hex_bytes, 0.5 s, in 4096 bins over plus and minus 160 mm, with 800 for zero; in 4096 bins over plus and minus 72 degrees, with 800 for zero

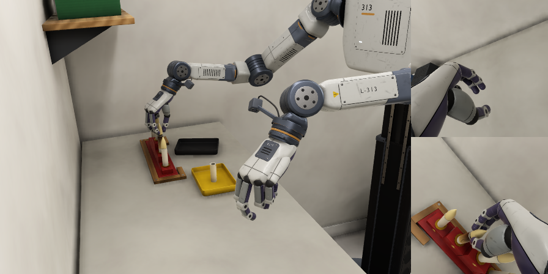R -190 502 1321, 0 100 2, -84 1 -54, 10, tips 15 34 124, 24 59 126, 6 59 125, -10 42 56, -22 41 51. L 78 420 657, 0 100 0, 77 0 64, 30, tips 15 -24 125, 24 -69 125, 6 -69 125, -10 -40 66, -22 -39 59. Base. Camera 648, -2 38 93, 100 5 0

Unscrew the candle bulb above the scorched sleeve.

7F17FF8008067F72F1FFF7FF8177FE800800800800800800800800800800800800800800800800800800B0B800800800800800800800800800800800800800800800800800800
